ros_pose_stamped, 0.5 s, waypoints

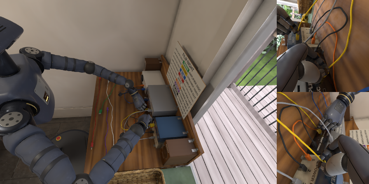R 636 -250 102, 60 -11 -79, 23 97 4, 0, tips 17 39 123, 16 55 125, 6 44 64, -9 41 57, -21 40 52. L 679 -86 38, 59 -18 -78, 25 97 -3, 0, tips 18 -42 123, 18 -52 124, 6 -44 70, -10 -41 62, -21 -40 56. Base. Camera 362 -593 870, 30 60 -74, 93 -36 9
right_pose: {position: {x: 0.6364, y: -0.2500, z: 0.1020}, orientation: {x: 0.117, y: 0.940, z: -0.017, w: 0.320}}
right_gripper: {position: 0.0000}
right_thumb: {thumb_x: 0.0167, thumb_y: 0.0390, thumb_z: 0.1233}
right_index: {index_x: 0.0165, index_y: 0.0547, index_z: 0.1246}
right_middle: {middle_x: 0.0064, middle_y: 0.0438, middle_z: 0.0643}
right_ring: {ring_x: -0.0095, ring_y: 0.0408, ring_z: 0.0574}
right_little: {little_x: -0.0213, little_y: 0.0402, little_z: 0.0519}
left_pose: {position: {x: 0.6791, y: -0.0859, z: 0.0377}, orientation: {x: 0.112, y: 0.938, z: -0.056, w: 0.323}}
left_gripper: {position: 0.0000}
left_thumb: {thumb_x: 0.0184, thumb_y: -0.0423, thumb_z: 0.1226}
left_index: {index_x: 0.0176, index_y: -0.0519, index_z: 0.1241}
left_middle: {middle_x: 0.0063, middle_y: -0.0436, middle_z: 0.0699}
left_ring: {ring_x: -0.0096, ring_y: -0.0408, ring_z: 0.0622}
left_little: {little_x: -0.0213, little_y: -0.0399, little_z: 0.0563}
base: {forward: 0.0000, left: 0.0000, turn_left: 0.000}

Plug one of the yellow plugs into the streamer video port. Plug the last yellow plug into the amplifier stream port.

right_pose: {position: {x: 0.6455, y: -0.2544, z: 0.1012}, orientation: {x: 0.120, y: 0.939, z: -0.022, w: 0.323}}
right_gripper: {position: 0.0006}
right_thumb: {thumb_x: 0.0160, thumb_y: 0.0486, thumb_z: 0.1204}
right_index: {index_x: 0.0181, index_y: 0.0452, index_z: 0.1208}
right_middle: {middle_x: 0.0064, middle_y: 0.0448, middle_z: 0.0629}
right_ring: {ring_x: -0.0105, ring_y: 0.0413, ring_z: 0.0568}
right_little: {little_x: -0.0214, little_y: 0.0417, little_z: 0.0504}
left_pose: {position: {x: 0.6879, y: -0.0867, z: 0.0398}, orientation: {x: 0.112, y: 0.936, z: -0.057, w: 0.329}}
left_thumb: {thumb_x: 0.0158, thumb_y: -0.0466, thumb_z: 0.1207}
left_index: {index_x: 0.0177, index_y: -0.0469, index_z: 0.1220}
left_middle: {middle_x: 0.0064, middle_y: -0.0437, middle_z: 0.0644}
left_ring: {ring_x: -0.0105, ring_y: -0.0418, ring_z: 0.0569}
left_little: {little_x: -0.0208, little_y: -0.0399, little_z: 0.0532}
base: {forward: -0.0001, left: 0.0000, turn_left: 0.000}
